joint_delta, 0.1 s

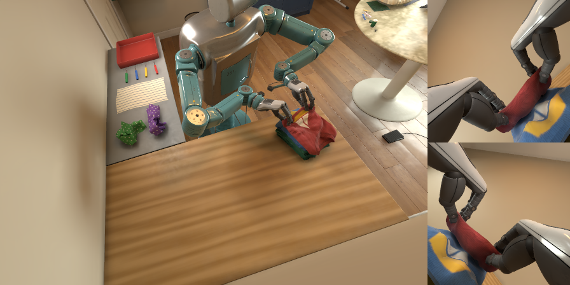R joints 97 35 -107 132 -18 -88 98, 570 -64 112, 76 12 -63, 61 17 77, 1, tips 21 34 125, 22 53 126, 5 48 125. L joints 86 35 -95 130 -22 -83 89, 573 51 113, 77 -15 -63, -60 18 -78, 2, tips 13 -35 125, 22 -50 126, 3 -52 127. Torso joints 152. Base. Camera 854 -586 818, -49 26 -83, 61 78 -12

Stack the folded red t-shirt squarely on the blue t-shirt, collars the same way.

R485496492507481484500499t500541479i496469483m500487492 L485501491509479490501498t507457478i495528484m503517490
